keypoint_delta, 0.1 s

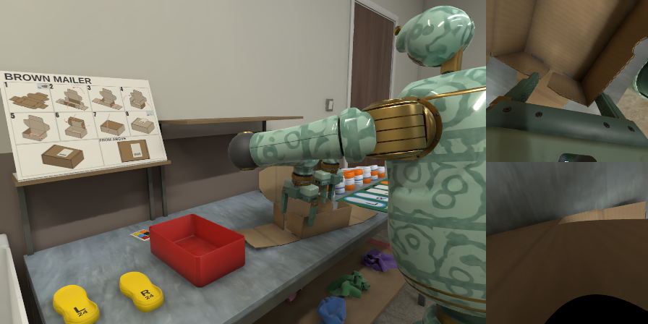R 328 349 1095, -4 100 9, 89 0 46, 26. L 176 350 923, -9 99 12, 67 15 -73, 103. Base. Camera 422, 0 17 99, 100 2 0

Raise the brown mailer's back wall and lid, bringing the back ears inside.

R499519500505501503497501499 L499503500499497501504502494 B500500500
